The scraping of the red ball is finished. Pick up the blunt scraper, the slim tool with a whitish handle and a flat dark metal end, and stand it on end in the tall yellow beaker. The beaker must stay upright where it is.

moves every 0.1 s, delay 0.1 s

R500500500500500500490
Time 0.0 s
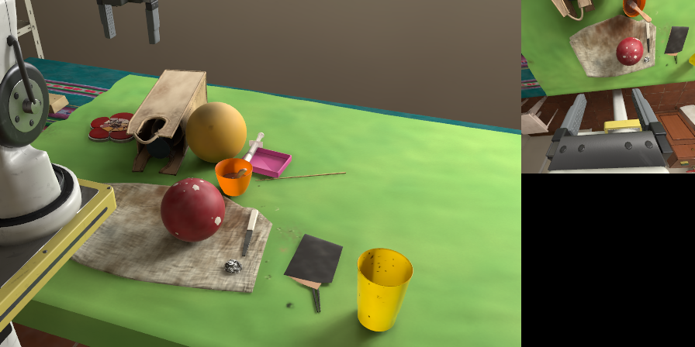C534 R450573460500600500594500466068

R505506499
R513515498501499500488
R522526497502498501500
R528533496503498501490
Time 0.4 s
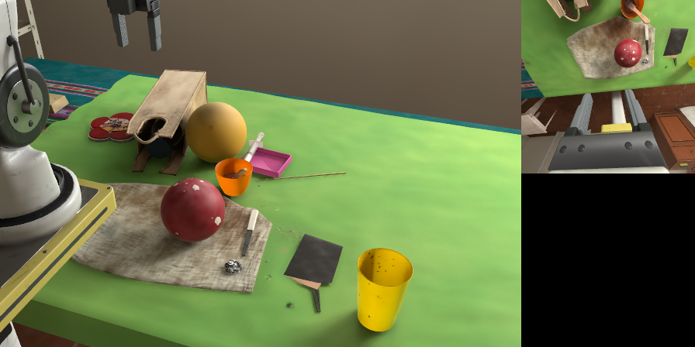C534 R454577460500600501595501467048

R532538494503497501500
R532539494504497501490
R531539494504497501500
R531539493503497500500
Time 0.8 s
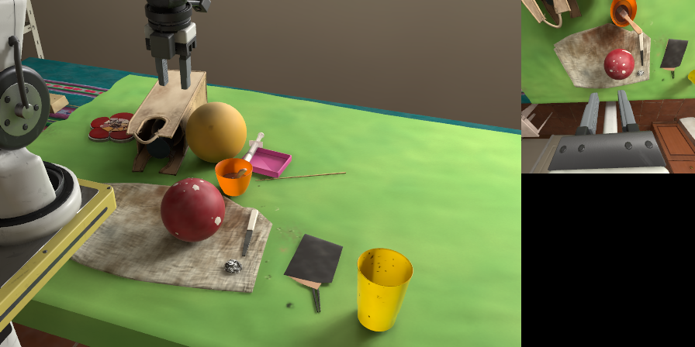C534 R467594457497600506596504471028

R530540494503497500500
R529540495503498501500
R529541495503498501500
R528542495503497500500
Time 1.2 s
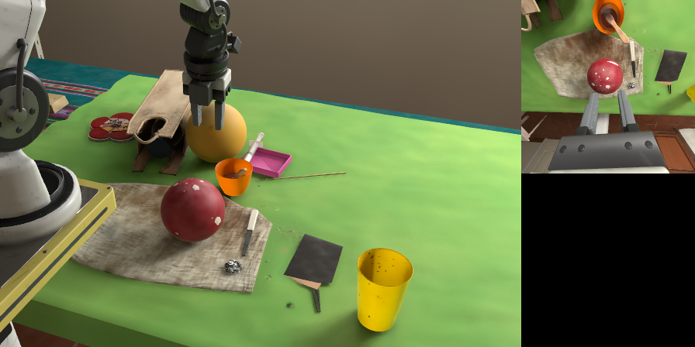C534 R479609455496599510597506475028

R526543497503497500500
R524543498503497501500
R522545501504497501500
R519546504504497500500
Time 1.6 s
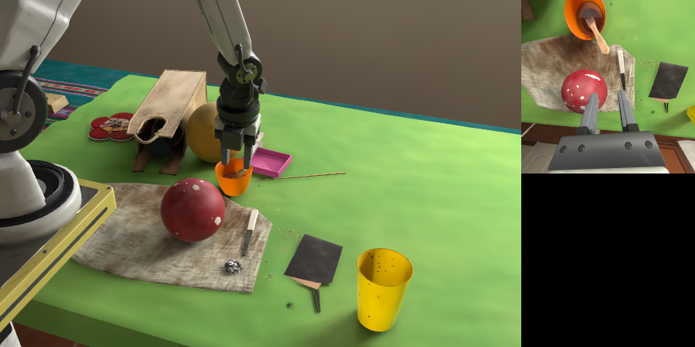C534 R490627453494599514597509479028

R514541505503497500500
R509533506
R504521506501499500500
hold
